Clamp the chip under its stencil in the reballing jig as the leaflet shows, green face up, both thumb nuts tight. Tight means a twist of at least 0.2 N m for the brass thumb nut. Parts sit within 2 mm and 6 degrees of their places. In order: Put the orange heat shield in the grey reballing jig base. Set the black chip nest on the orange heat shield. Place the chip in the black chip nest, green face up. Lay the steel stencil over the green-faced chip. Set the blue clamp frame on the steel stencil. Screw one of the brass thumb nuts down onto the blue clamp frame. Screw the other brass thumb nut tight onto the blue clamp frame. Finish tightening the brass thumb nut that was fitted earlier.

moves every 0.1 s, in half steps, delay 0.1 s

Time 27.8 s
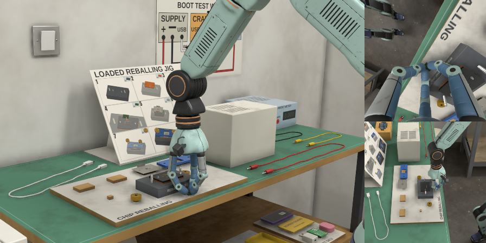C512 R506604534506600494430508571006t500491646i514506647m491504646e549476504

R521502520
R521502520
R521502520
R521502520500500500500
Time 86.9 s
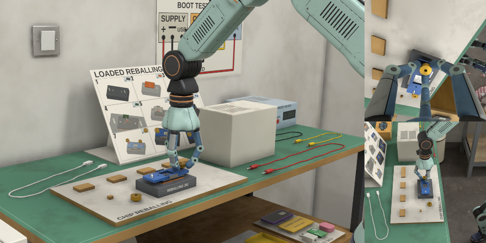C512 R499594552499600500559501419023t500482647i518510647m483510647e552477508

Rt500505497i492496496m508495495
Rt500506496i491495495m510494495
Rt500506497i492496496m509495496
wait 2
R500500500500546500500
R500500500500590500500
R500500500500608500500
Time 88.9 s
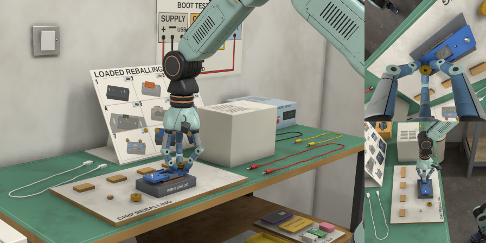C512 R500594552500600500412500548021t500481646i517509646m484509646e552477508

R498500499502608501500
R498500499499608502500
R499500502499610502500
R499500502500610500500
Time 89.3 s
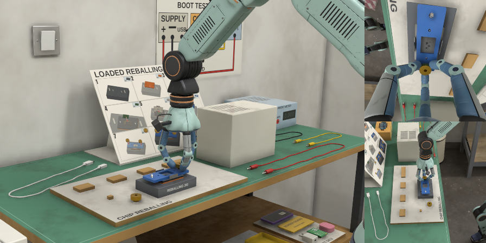C512 R499594552499600500476500597022t500481646i517509646m484509647e552477508

R497500501500608500500
R499500502500606500500
R499500502500608500500
R499500502502610501500
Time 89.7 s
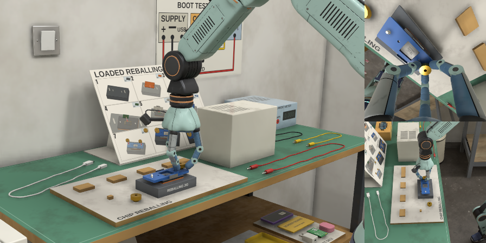C512 R499594552500600500554500584022t500481646i517509646m483509647e551477508

R499500502502608501500
R500500500500608500500
R500500500500610500500
R499500502500610500500
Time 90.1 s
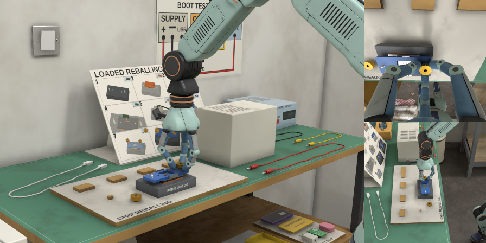C512 R499594552500600500598500518022t500482646i517509646m484509647e551477508

R500500500500602500500t500505498i494498497m506496497
R500500500500564500500t500501499i498499499m502499499
R500500500500522500500t500499500i501500500m499500500
Rt500496500i502501500m497502500
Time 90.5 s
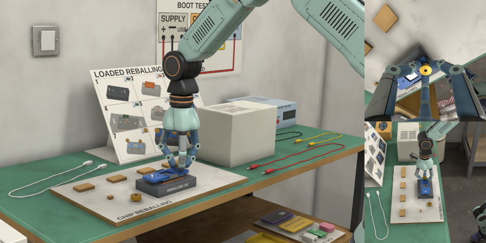C512 R499594552499600500592501460023t500481646i518509646m483510647e551477508

hold
Ri501501500m498501500
R500500500500492500500m498501500
R500500500500454500500
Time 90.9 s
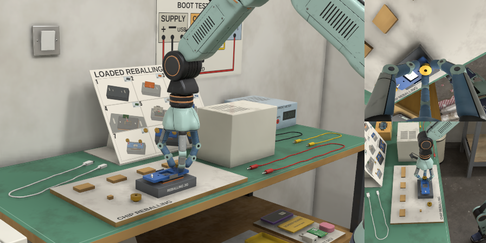C512 R499594552499600500592501460028t500478646i519510646m481511647e551477508

R500500500500414500500i500501500
R500500500500396500500
R500500500500390500500t500499500i501501500
R500500500500390500500
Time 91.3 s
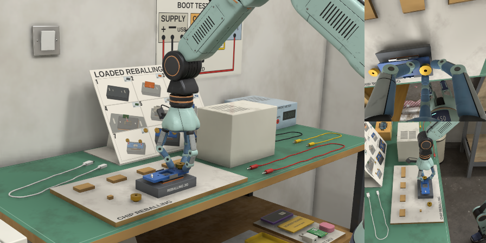C512 R499594552500600500598500522029t500478646i519511646m480512647e551477508

R500500500500390500500
R500500500500392500500
R500500500500392500500
R500500500500390500500
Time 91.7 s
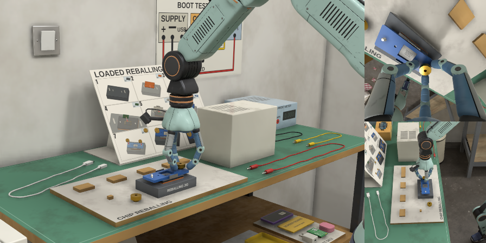C512 R499594552500600500550500587031t500477646i520511646m480512647e551477508

R500500500500392500500
R500500500500392500500
R500500500500392500500
R500500500500390500500
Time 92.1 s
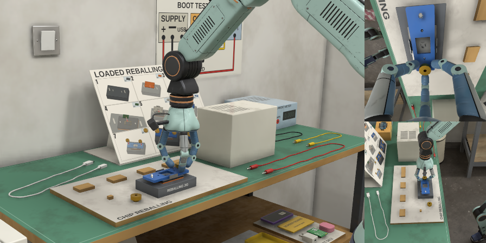C512 R499594552499600501471499596031t500477646i520511646m480512647e552477508

R500500500500390500500
R500500500500390500500
R500500500501394498500
R500500500501390498500
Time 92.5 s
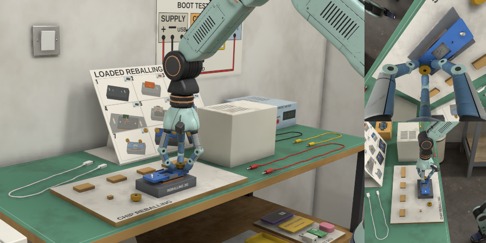C512 R499594552499600501410499543031t500477646i520511646m480512647e552476508

R500500500500390500500
R500500500500390500500
R500500500500392500500
R500500500501390498500
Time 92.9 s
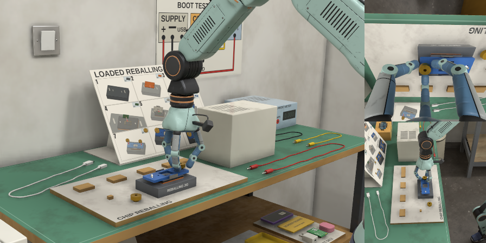C512 R499594552499600501407499463031t500477646i520511646m480512647e552476508

R502500501501392498500
R500500500500392500500
R500500500500392500500
R500500500500392500500
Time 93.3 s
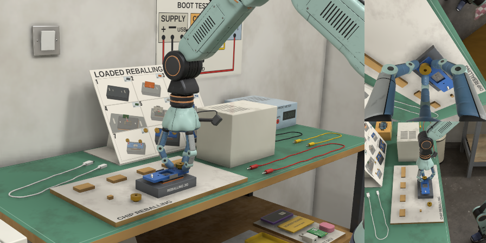C512 R499594552499600500464500407031t500477646i520511646m480512647e552476508

R500498500500392500500
R500498500500390500500
R500500500500400500500
R500500500500436500500
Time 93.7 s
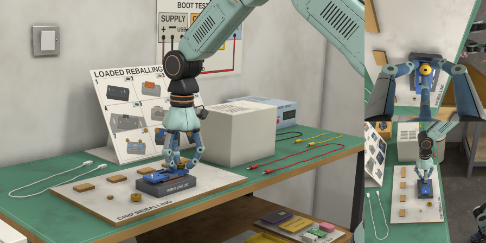C512 R499594552499600500543500410031t500477646i520511646m480512647e552476508

hold
R500500500500496500500
Rt500504500i496498500m505497499
Rm505497499
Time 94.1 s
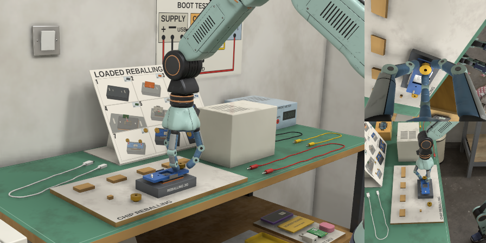C512 R499594552499600500559500420031t500477646i520511646m480512647e552477508

Rt500504500i496498500m505497500
Rt500504500i500501500m504498500
Rt500501500i498499499m502499499
Rt500504498i493496497m506497497
Rt500503498
Rm505497497
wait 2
R500500500500546500500t500504499
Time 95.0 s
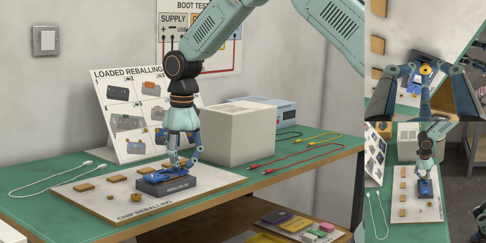C512 R499594552499600500559500419022t500481646i517509646m484509646e552477508

R500500500500592500500
R500500500500608500500t500504498i493497497m506496497
R500500500500608500500t500505498i492497497
R500500500500610500500i491497497m507495497
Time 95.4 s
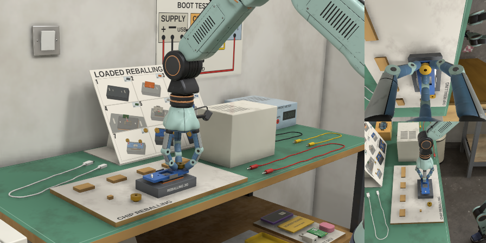C512 R499594552499600500509500400022t500481646i517509646m484510646e552476508

R500500500500610500500t500505498
R500500500500610500500
R500500500500608500500
R500500500500608500500
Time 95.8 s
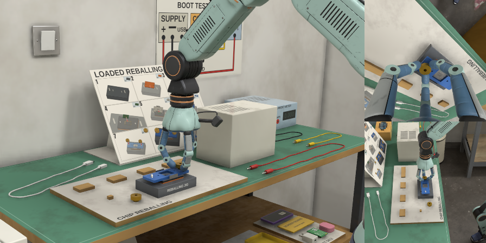C512 R499594552499600501433500426022t500481646i517508646m484510646e552476508

R500500500500608500500
R500500500500608500500
R500500500500608500500i491498497m506494497
R500500500499610502500
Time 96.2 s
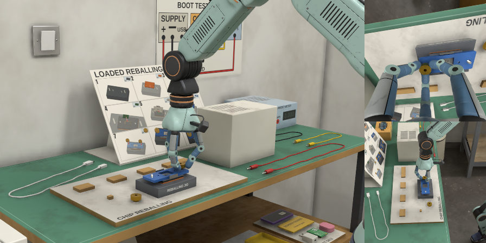C512 R499594552500600501400500498022t500481646i517508646m484510646e552476508

R500500500499608502500
R500500500500608500500
R500500500500610500500
R500500500500610500500
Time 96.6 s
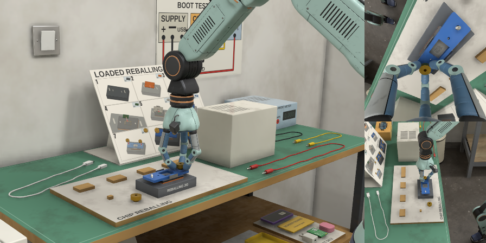C512 R499594552499600500431499572022t500481646i516509647m484509646e552477508

R500500500500610500500
R500500500500608500500
R500500500500608500500
R500500500500610500500
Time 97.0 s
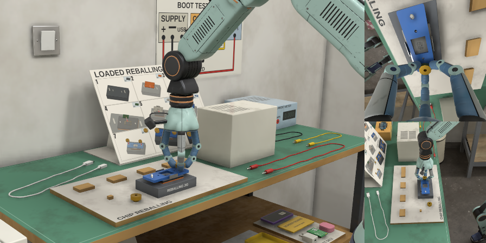C512 R499594552500600500506500600022t500481646i516509647m484509646e551477508

R500500500500608500500
R500500500502610501500
R500500500502608501500
R500500500500608500500
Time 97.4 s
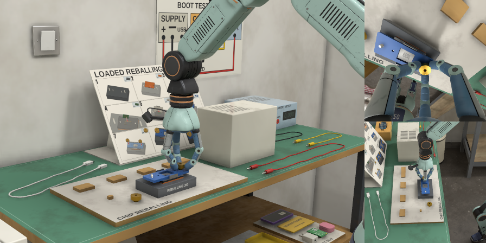C512 R499594552500600500577500564022t500481646i516509647m484509646e551477508

R500500500500608500500
R500500500500610500500
R498500499500602500500t500504498i494498497m505496497
R498500499500562500500t500501499i498499499m502499499
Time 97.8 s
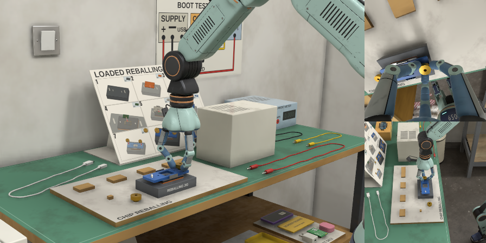C512 R499594552500600500599500486022t500481646i516509647m484509646e552477508

Rt500499500i501500500m499500500
R500500500t500497500i502502500m497501500
R500500500500500500500t500497500
Ri501501500
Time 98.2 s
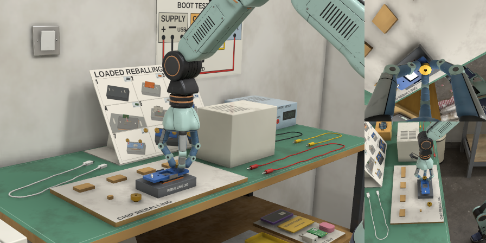C512 R499594552500600500592500460025t500480646i518509647m482510646e551477508

R500500500500494500500i502501500m499501500
R500500500500458500500
R500500500500420500500t500500501i501501500
R500500500500406500500
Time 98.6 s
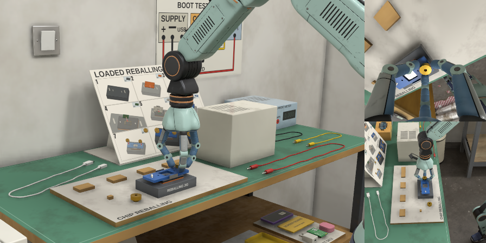C512 R499594552500600500596500472029t500478646i520511647m481511646e551477508

R500500500500402500500
R500500500500400500500
R500500500500400500500t500499500
R500500500500400500500
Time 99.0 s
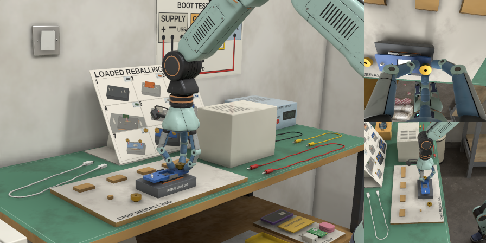C512 R499594552500600500590500543029t500478647i520512647m481511646e551477508

R500500500500402500500
R500500500500402500500
R500500500500400500500
R499500502500400500500
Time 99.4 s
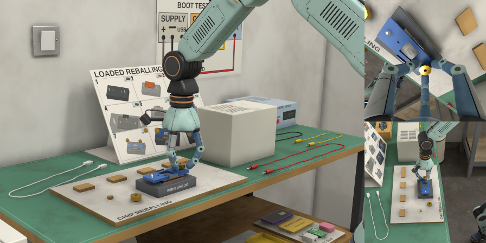C512 R499594552499600501537500593030t500477647i520512647m481511646e552477508

R499500502498402499500
R500500500498400499500
R500500500500408500500
R502500501500442500500
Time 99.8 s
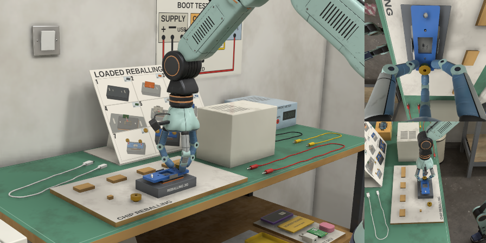C512 R499594552500600500464500593030t500477647i520512647m481511646e551477508

R500500500500480500500
R500500500
Rt500506500i495497500m504498500
hold
